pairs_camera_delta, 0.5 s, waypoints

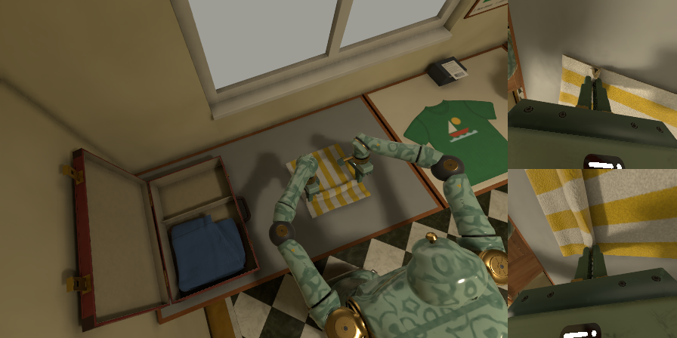R 481 47 1126, 22 72 66, -30 -60 75, 4. L 251 130 1103, 21 71 67, -28 -61 74, 5. Base. Camera 1110, -7 -41 -91

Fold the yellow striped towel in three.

R: position x=-8 y=-15 z=+14 rotation rx=+11.3 ry=-4.1 rz=+0.9 grip=+36 | L: position x=-7 y=-16 z=+13 rotation rx=+11.3 ry=-4.4 rz=+0.6 grip=+35 | base forward=+0 left=+0 turn_left=+0.0
